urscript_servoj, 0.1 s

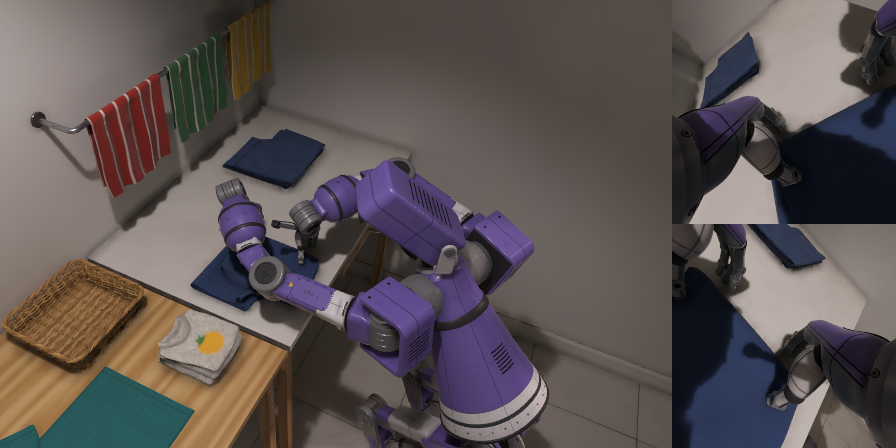R joints 139 -2 -98 83 83 -101 132, 515 90 857, -11 13 -98, 65 -74 -18, 69, tips 15 5 125, 21 89 125, 4 89 125, -13 90 122. L joints 118 24 -60 49 84 -84 -40, 681 161 856, -8 15 -98, -47 87 17, 69, tips 15 -5 125, 21 -89 126, 4 -89 126, -13 -90 122. Torso joints 265. Base. Camera -331 805 2032, 51 -51 -69, -67 -74 5
servoj([2.4186, -0.0418, -1.7136, 1.4474, 1.4556, -1.7655, 2.2962]) # right
rq_move(71) # right
set_thumb([0.015, 0.005, 0.125]) # right
set_index([0.021, 0.089, 0.125]) # right
set_middle([0.004, 0.089, 0.125]) # right
set_ring([-0.013, 0.090, 0.122]) # right
servoj([2.0612, 0.4263, -1.0511, 0.8587, 1.4698, -1.4650, -0.7060]) # left
rq_move(72) # left
set_thumb([0.015, -0.005, 0.125]) # left
set_index([0.021, -0.089, 0.126]) # left
set_middle([0.004, -0.089, 0.126]) # left
set_ring([-0.013, -0.090, 0.122]) # left
set_torso([0.265])
set_base([0.000, 0.000, 0.0000])

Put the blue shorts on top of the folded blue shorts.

servoj([2.3845, -0.0388, -1.7004, 1.4531, 1.4206, -1.7754, 2.3022]) # right
rq_move(70) # right
servoj([2.0491, 0.4313, -1.0591, 0.8665, 1.4729, -1.4499, -0.7069]) # left
set_index([0.021, -0.088, 0.126]) # left
set_middle([0.004, -0.088, 0.126]) # left
set_ring([-0.013, -0.089, 0.122]) # left
